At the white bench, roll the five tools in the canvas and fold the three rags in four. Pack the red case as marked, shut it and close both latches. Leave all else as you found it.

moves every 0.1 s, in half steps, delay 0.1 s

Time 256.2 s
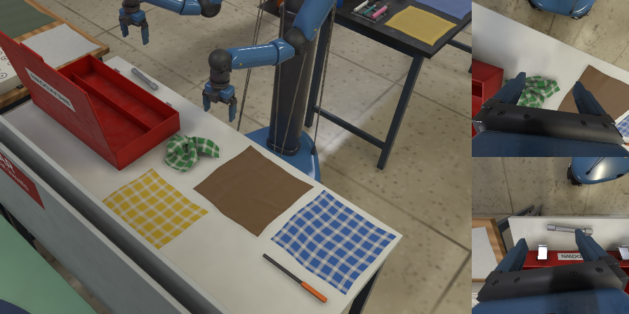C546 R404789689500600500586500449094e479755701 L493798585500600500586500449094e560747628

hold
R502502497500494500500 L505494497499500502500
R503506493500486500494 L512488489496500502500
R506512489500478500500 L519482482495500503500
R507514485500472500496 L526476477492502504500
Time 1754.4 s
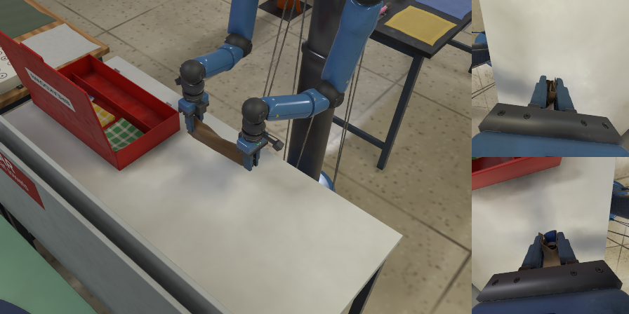C546 R472792562500600500569500572030e508753631 L520792518500600500431500427019e582753564

B500490500
B500491500
B500492500
B500493500
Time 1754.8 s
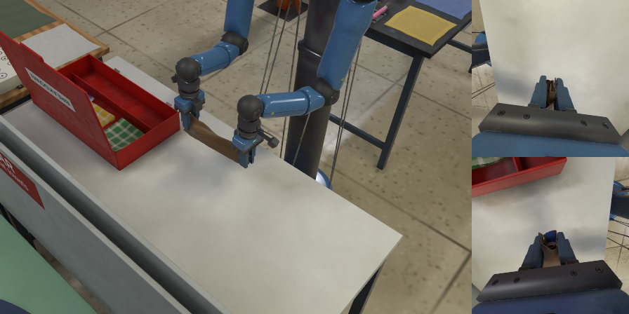C546 R469792565500600500569500572030e505753633 L516792521500600500432500427019e579753567

B500494500
B500495500
B500495500
B500496500
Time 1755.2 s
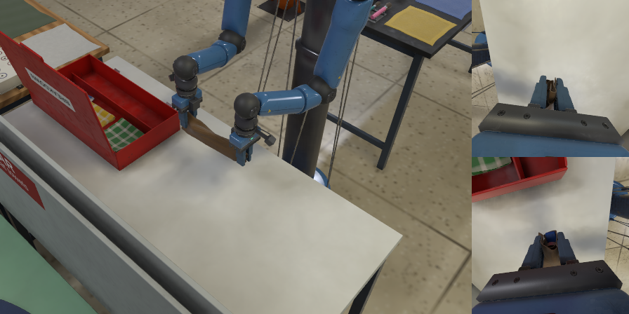C546 R467792567500600500569500572030e503753635 L514792523500600500432500427019e577753569

hold
hold
B500499500
hold
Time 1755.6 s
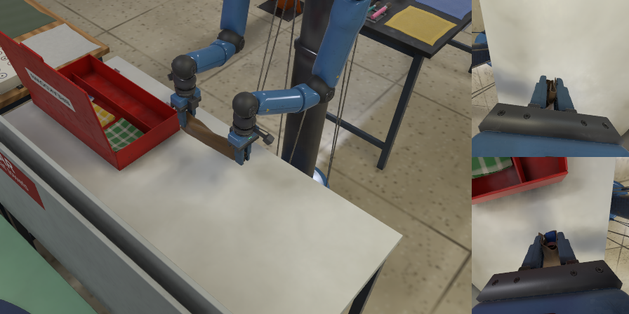C546 R466792568500600500569500572030e502753636 L513792524500600500431500427019e576753569

B500498500
B500496500
B500495500
B500494500
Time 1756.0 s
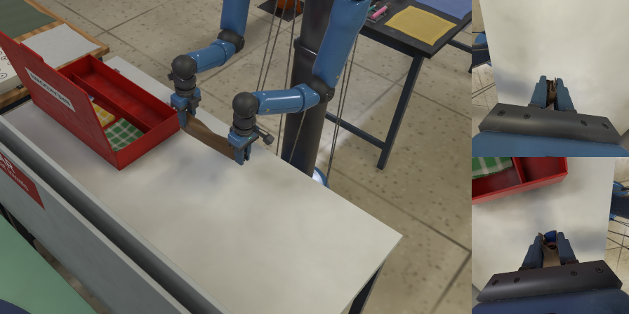C546 R465792568500600500569500572030e502753637 L513792524500600500432500427019e575753570

B500493500
B500492500
B500492500
B500492500
